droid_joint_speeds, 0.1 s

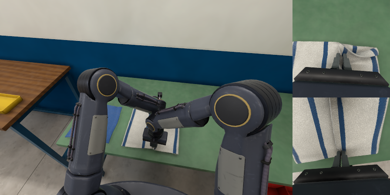R joints -39 45 -2 111 -24 39 62, 351 23 847, 0 -1 -100, -6 -100 1, 4. L joints -18 51 7 99 -85 32 89, 561 18 849, 52 -3 -85, -6 -100 0, 10. Torso joints 485. Base. Camera 54 15 1501, 69 12 -71, 17 -99 0

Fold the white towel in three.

[0.00, 0.00, 0.00, 0.00, 0.00, 0.00, 0.00, 0.67, 0.00, 0.00, 0.00, 0.00, 0.00, 0.00, 0.00, 0.67, 0.000, 0.000, 0.000, 0.00]
